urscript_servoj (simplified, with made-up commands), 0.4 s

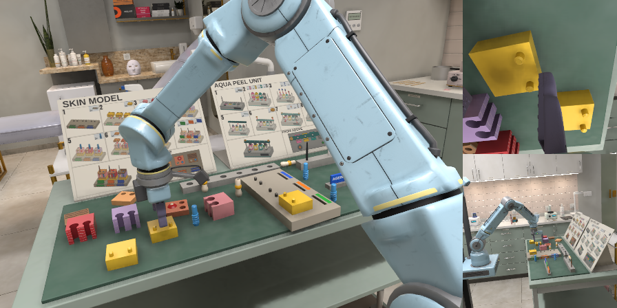R joints -2 39 34 100 -43 58 -59, 530 222 60, 0 0 -100, -100 -4 0, 65. Torso joints 489. Camera -77 265 409, 89 -30 -34, -34 -94 -7
servoj([-0.0420, 0.6770, 0.5902, 1.7461, -0.7510, 1.0126, -1.0299])
rq_move(23)
set_torso([0.489])

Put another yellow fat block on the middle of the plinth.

servoj([-0.0417, 0.6929, 0.5826, 1.7657, -0.7512, 0.9633, -1.0026])
